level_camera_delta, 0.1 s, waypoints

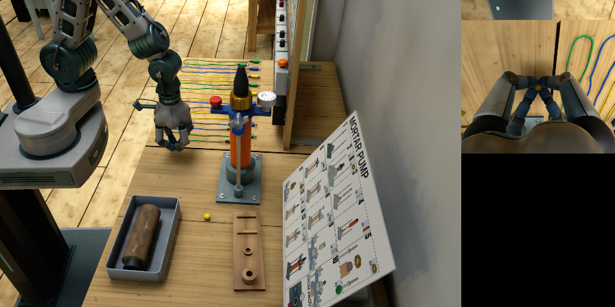R -173 747 878, 0 100 0, 77 0 64, 10, tips 0 -15 156, 14 0 157, 0 14 157, -14 0 157. Base. Camera 794, -1 67 74, 100 1 0

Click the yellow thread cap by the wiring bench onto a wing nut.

R530430500500500500490t500513493i478500487m500479487r520500487 B500500500
